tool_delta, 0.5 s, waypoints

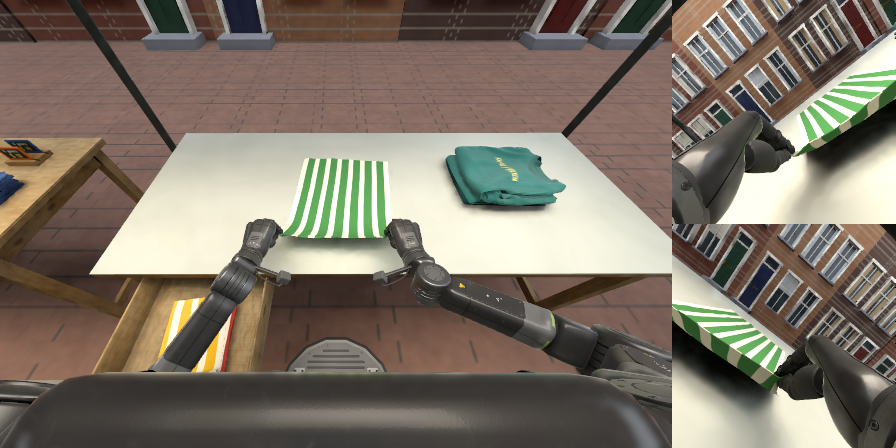R 160 563 376, -8 81 59, -11 -59 80, 0, tips 12 43 124, 22 48 125, 3 52 126, -12 47 122, -28 49 109. L -178 563 377, 8 81 58, -12 59 -80, 0, tips 14 -48 123, 23 -51 126, 4 -48 126, -13 -47 122, -27 -49 110. Base. Head 0 54. Camera 1446, 0 81 59, 100 0 0

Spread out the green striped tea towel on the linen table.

R499502504500500500500t506529485i496482492m502488494l500501500 L500498504500500500500t503489495i497512495m501505497r500500500l500500500 B495500500 E499500
